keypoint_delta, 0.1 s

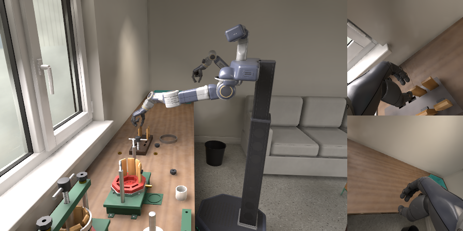R 196 331 1928, 0 100 0, -87 0 50, 16, tips 15 31 124, 23 63 126, 6 62 126, -10 40 66, -22 39 59. L -245 594 1595, -1 100 0, 100 1 -9, 22, tips 15 -28 125, 24 -65 125, 6 -65 126, -10 -41 66, -22 -39 60. Base. Camera 735, 0 31 95, 100 -1 0

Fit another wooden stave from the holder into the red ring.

R500500500496500503504500498t500500500i500499499m500500500r500500500l501500500 L500510501t500500500i500500500m500500500r500500500l501500500 B500500500
